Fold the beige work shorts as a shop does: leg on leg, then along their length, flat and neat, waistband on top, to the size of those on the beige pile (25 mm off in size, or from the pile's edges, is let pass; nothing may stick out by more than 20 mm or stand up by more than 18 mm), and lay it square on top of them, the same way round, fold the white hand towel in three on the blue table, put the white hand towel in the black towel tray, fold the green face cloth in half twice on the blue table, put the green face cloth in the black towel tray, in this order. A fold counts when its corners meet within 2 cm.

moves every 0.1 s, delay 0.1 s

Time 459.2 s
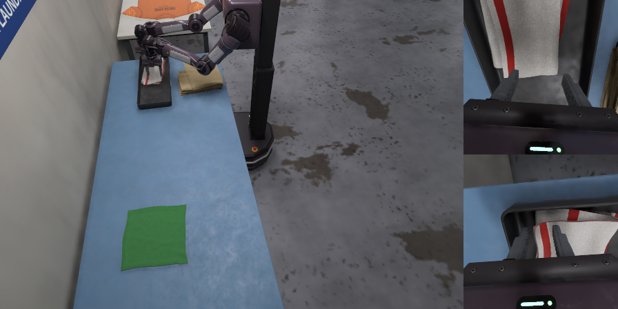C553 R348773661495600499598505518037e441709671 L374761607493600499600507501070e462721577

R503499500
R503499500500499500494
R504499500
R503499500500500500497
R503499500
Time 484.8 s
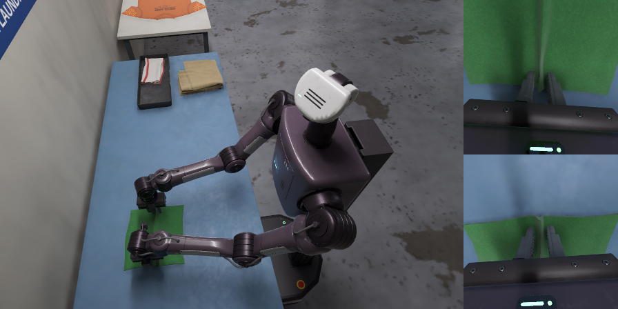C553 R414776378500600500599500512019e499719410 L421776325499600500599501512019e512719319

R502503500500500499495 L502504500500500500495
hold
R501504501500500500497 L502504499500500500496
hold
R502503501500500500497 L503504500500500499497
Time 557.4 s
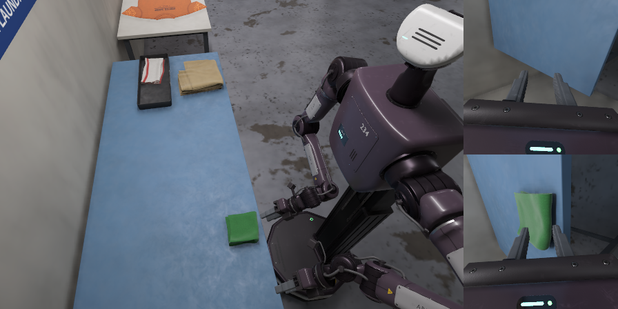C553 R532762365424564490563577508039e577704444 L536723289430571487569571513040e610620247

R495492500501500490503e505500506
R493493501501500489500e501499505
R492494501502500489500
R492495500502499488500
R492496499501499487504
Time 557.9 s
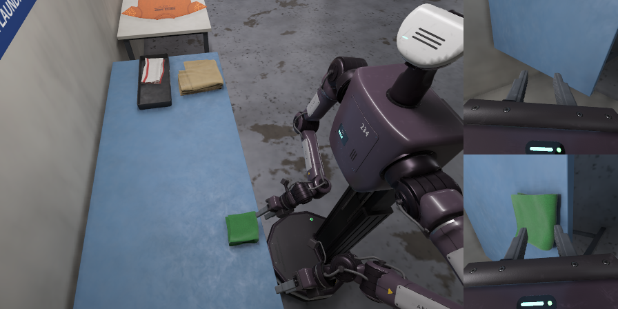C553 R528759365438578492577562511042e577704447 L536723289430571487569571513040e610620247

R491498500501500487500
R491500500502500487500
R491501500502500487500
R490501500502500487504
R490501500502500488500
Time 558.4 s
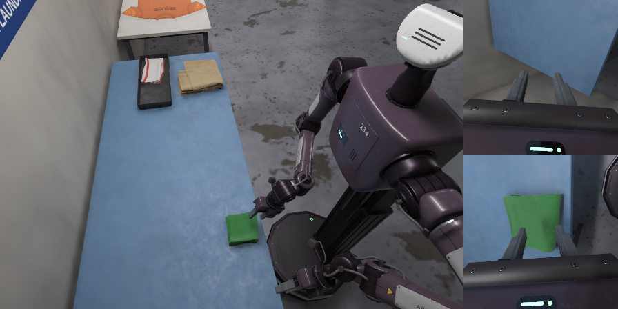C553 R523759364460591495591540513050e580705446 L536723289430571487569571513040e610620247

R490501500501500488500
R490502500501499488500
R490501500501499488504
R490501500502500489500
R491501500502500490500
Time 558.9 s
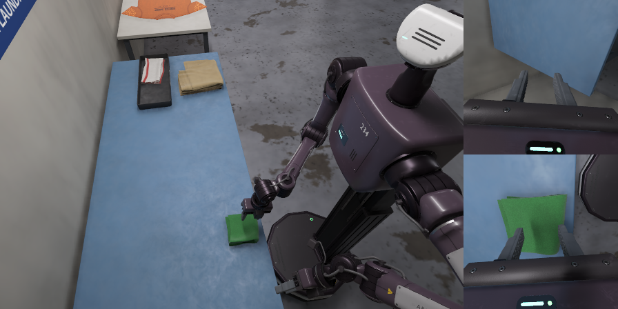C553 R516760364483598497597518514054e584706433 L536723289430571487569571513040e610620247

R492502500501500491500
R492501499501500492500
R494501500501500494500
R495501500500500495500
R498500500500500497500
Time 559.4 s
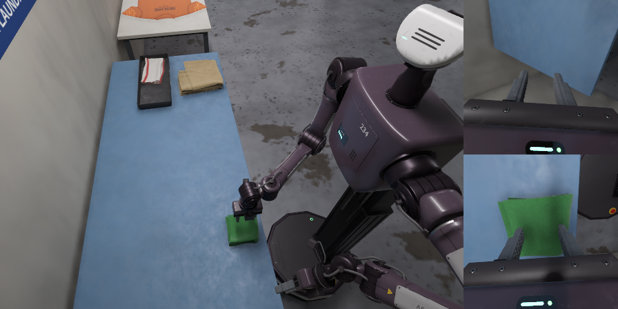C553 R512761363498600500599502515054e580705423 L536723289430571487569571513040e610620247

R500499501
hold
hold
R500502500
R500505498
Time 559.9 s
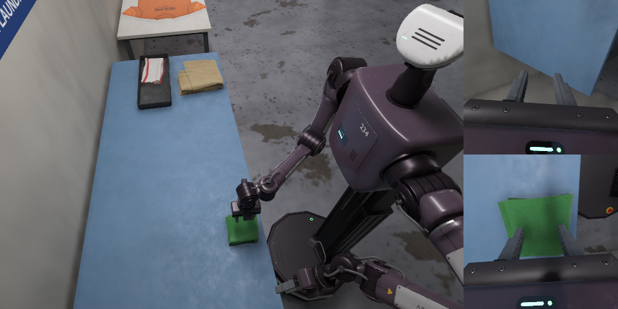C553 R512761363500600500599500515054e579705421 L536723289430571487569571513040e610620247

R500507497
R500507498
R500505499
hold
Re500501504
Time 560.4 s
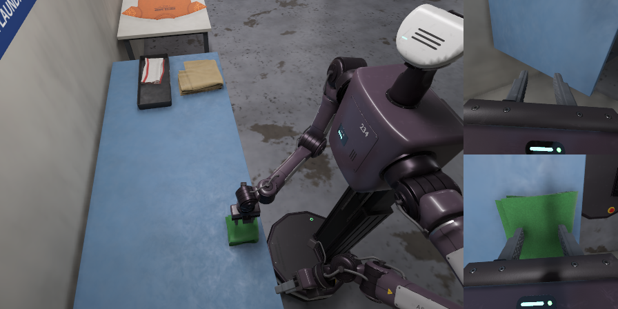C553 R511765362500600500599500515054e579704419 L536723289430571487569571513040e610620247

hold
R501502502
R501507499
R502511498
R501511499500501500500
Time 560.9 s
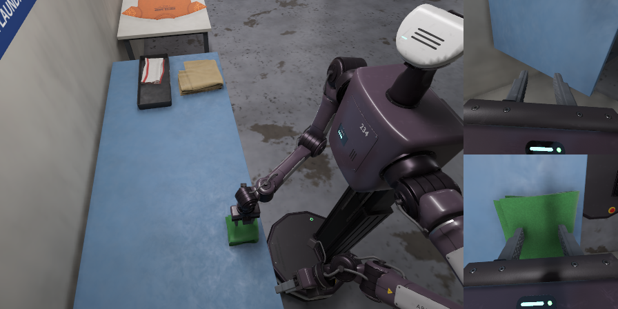C553 R511767361500600500599500515054e579705420 L536723289430571487569571513040e610620247

R501511500
R500510500
R501508501
R501507501e498500501
R501504501
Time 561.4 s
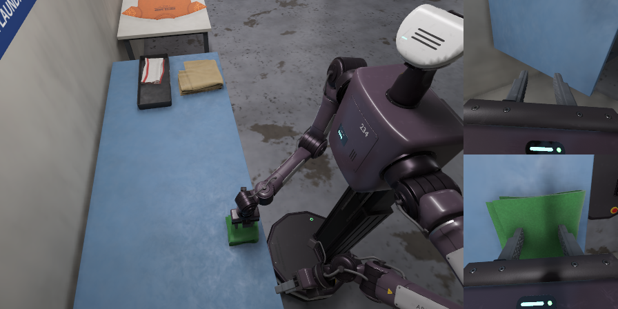C553 R511773360500600500599500514054e579704418 L536723289430571487569571513040e610620247

hold
R501501502500498500500
R500501503500494500500
R500501504500492500500
R501501504500491500500
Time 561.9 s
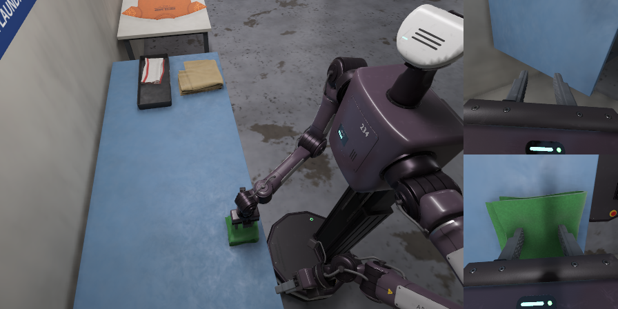C553 R511773361500600500598500520054e579704419 L536723289430571487569571513040e610620247

R501501505500490500500
R501501505500489500500
R501501505500487500500
R502501506500486500500
R502501506500486500500
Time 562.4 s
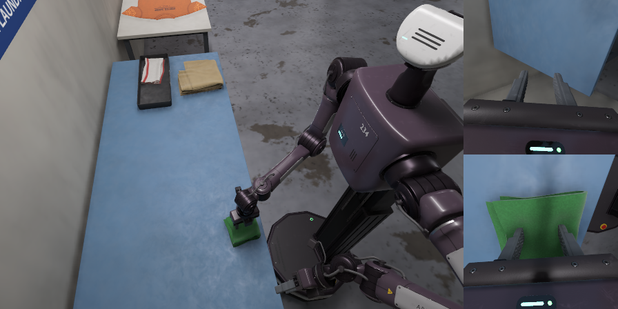C553 R511773362499600500592501539054e579705421 L536723289430571487569571513040e610620247

R502501506500486500500
R502501507500485500500
R503502507500485499500
R503502507501485499500
R503501507501484500500
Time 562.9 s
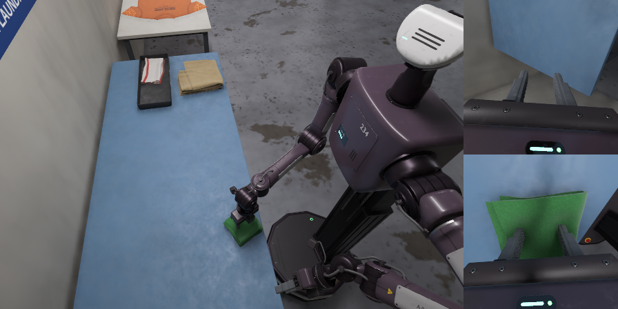C553 R511773365500600500578500563054e580705423 L536723289430571487569571513040e610620247

R503501507500483500500
R504501507500483500500
R504501507500484500500
R504501508500484500500
R504501508500483500500
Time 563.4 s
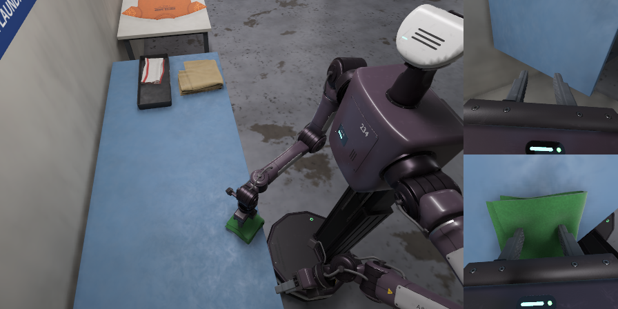C553 R512773368499600500555501583054e580706426 L536723289430571487569571513040e610620247

R505501507500483499500
R505501507500484499500
R505502507500484500500
R505502507500484500500
R505501507501485500500
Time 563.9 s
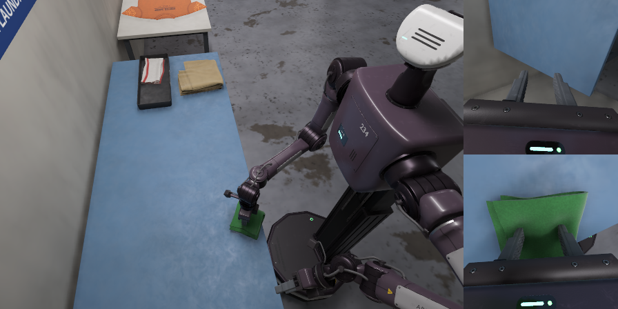C553 R514773370499600499527501596054e581706429 L536723289430571487569571513040e610620247

R505501507501486500500
R505501507500486500500
R505501507500486499500
R505501507500487499500
R505502506500489500500
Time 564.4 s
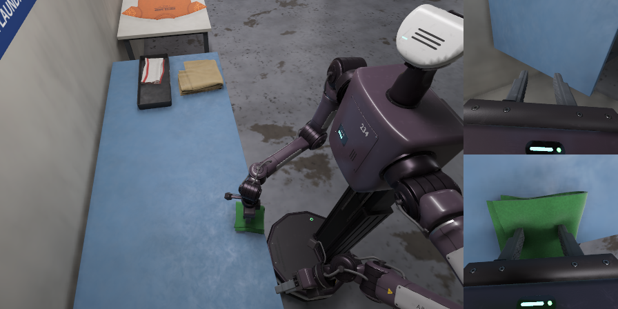C553 R516773373500600500501500600054e582706431 L536723289430571487569571513040e610620247

R505502506500490500500
R505501505501490500500
R505501505501491500500
R504501504500494500500
R503501503500497499500
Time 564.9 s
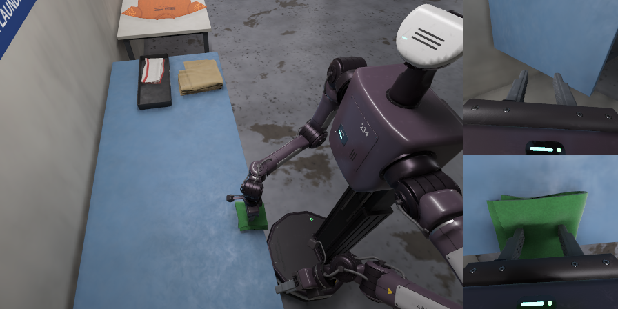C553 R518773375499600500484500599054e583706433 L536723289430571487569571513040e610620247

hold
hold
R501496502500501500500
R502491502500502500500
R502488501499503500500
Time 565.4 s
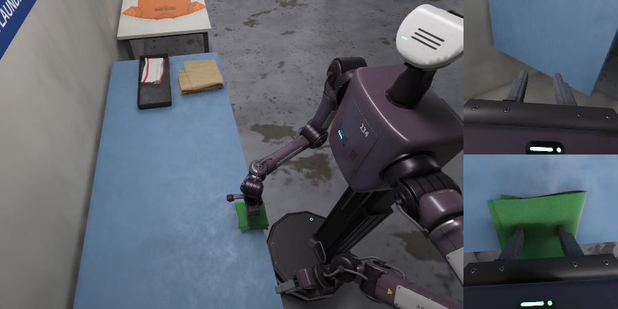C553 R518772375500600500483500599054e583706432 L536723289430571487569571513040e610620247

R501487501499503500500
R502488501500503499500
R502490501499504499503
R502492501497507501500
R503494501496509501500
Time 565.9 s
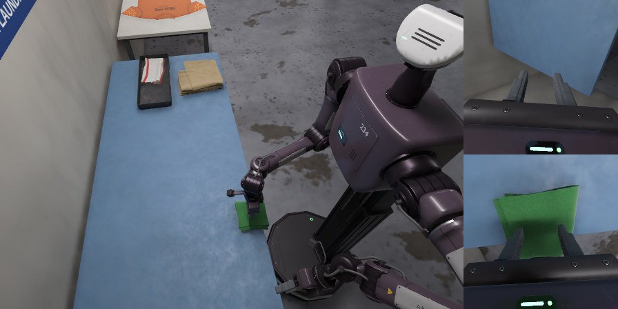C553 R519766375500600497491503600054e587707429 L536723289430571487569571513040e610620247

R503495501495511501500
R504496500495512502500
R505496500495513502500
R505496501495513502500
R506496501494513502500
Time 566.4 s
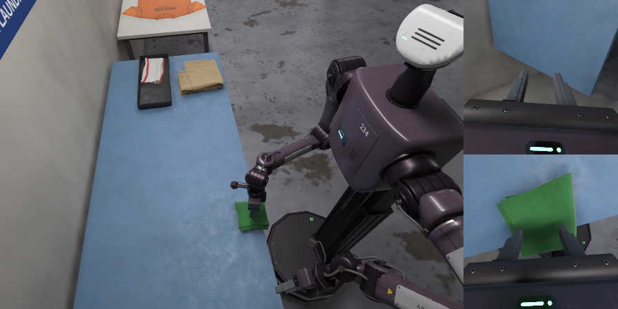C553 R520764375496599489513512598057e594707431 L536723289430571487569571513040e610620247

R507496500494514502503
R507497501494514501500e518498507
R507497501494514501504e519497507
R508497501493514502500e517497511
R508497501493514502500e514497514
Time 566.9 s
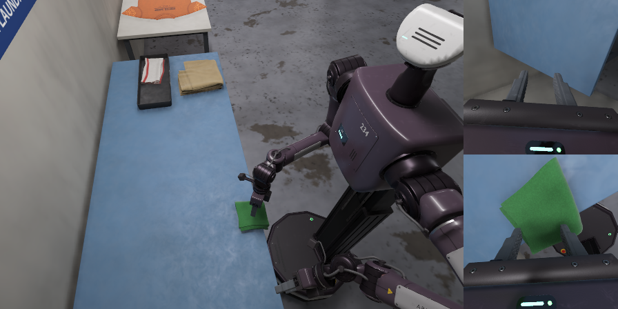C553 R524762375489597479538523590061e603706435 L536723289430571487569571513040e610620247

R507498502494515502500e513497514
R507499501494515502500
R507499501494515504500
R506499501495515505504
R506500501496515505500
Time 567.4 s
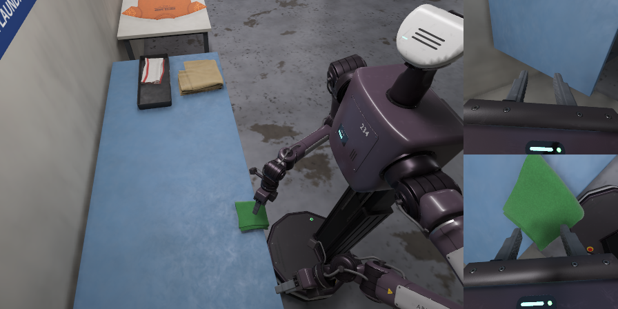C553 R527761375478594473558534574061e611704445 L536723289430571487569571513040e610620247

R507500500496515506505
R508500500496515507500
R508501500496515506500e490496516
R508501500497515506500e493499506
R507502499497515506500
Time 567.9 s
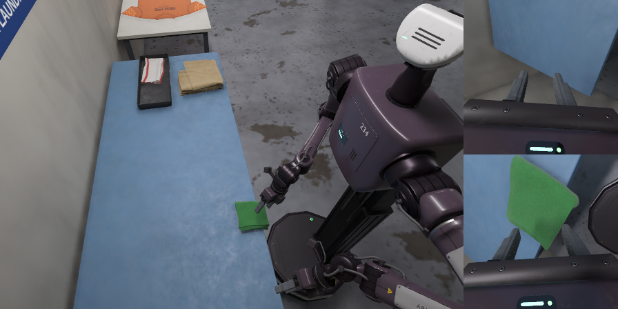C553 R531762375461589475572546552066e606701459 L536723289430571487569571513040e610620247

R506502500497515506500
R506502501497514506503
R505502501496514506500
R504504501497514506500
R503504501497512505500
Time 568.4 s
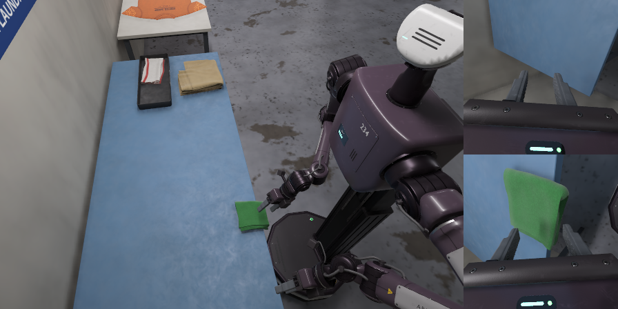C553 R534763374444581484577559525069e607702456 L536723289430571487569571513040e610620247

R501504502498510505500
R500509502499506504500
R501513501499502503500
R501516501499500503500
R501517501
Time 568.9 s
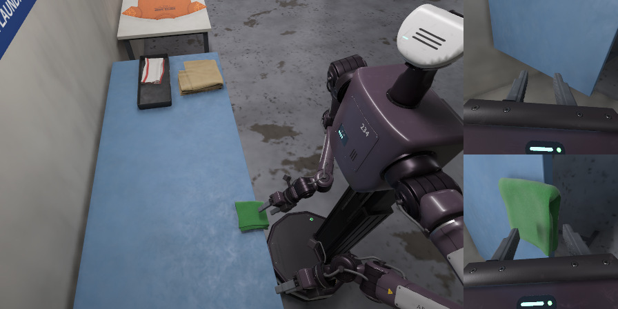C553 R534768374436576489575565513069e609703451 L536723289430571487569571513040e610620247

R500515501499500502500
R500513501
R501512501
R501512501
R501511501
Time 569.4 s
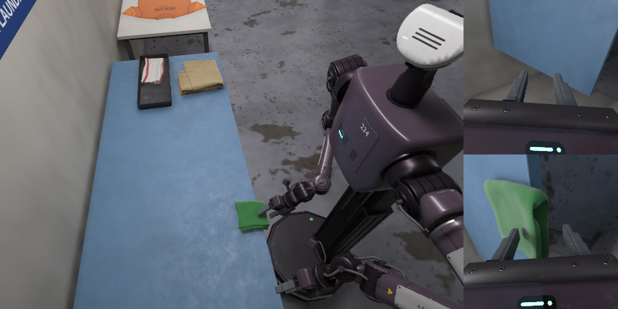C553 R534777374434574488573567513069e608703450 L536723289430571487569571513040e610620247

R501508501500500500494
R500503501
R499500500500500500488
R498498500
R499498501500499499493
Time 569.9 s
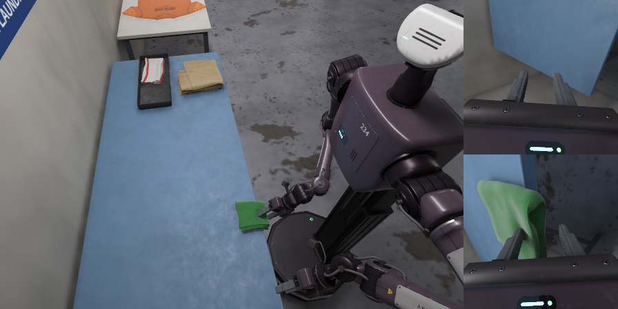C553 R534779374434574488573567513058e608703449 L536723289430571487569571513040e610620247

R498498501
R498499501500500500494
R498498501
R499498501500500499493
R498498500
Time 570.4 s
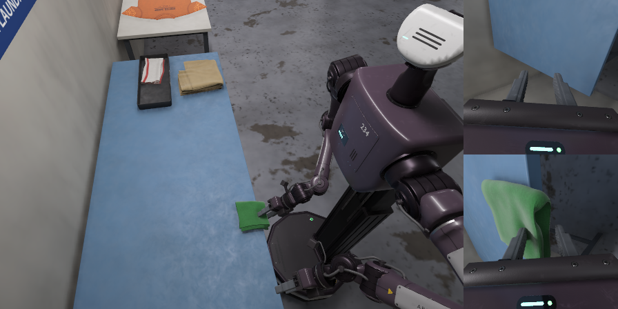C553 R532778374434574488573567513040e607703449 L536723289430571487569571513040e610620247

R498499500501500500494
R498498501
R499498501500500500490
R498498501500500499490
R498499501500500499495
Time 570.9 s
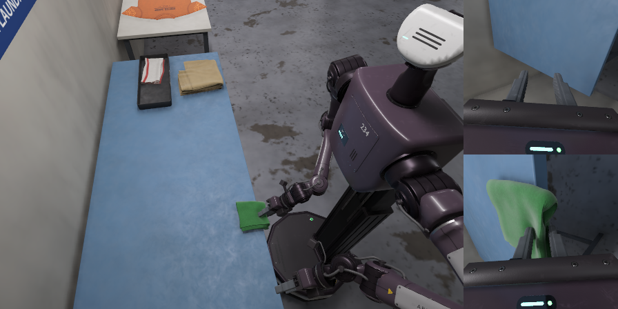C553 R531776374434574488573567513024e607704449 L536723289430571487569571513040e610620247

R498499500
R498499500500500500492
R497498501
R498498501500500500493
R497498501
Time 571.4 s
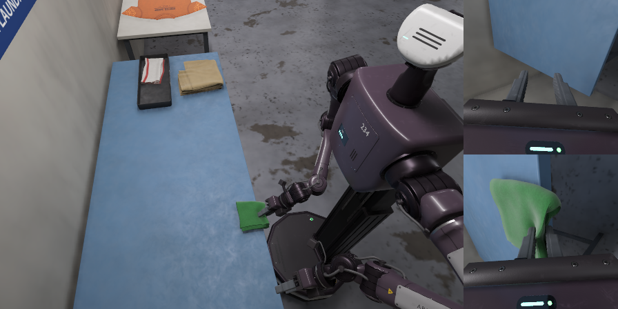C553 R530775373434574488573567513013e606704449 L536723289430571487569571513040e610620247

R497498501500500500497
R497499501
R497500501500500500497
R497500501500500500497
R497500501500500501494
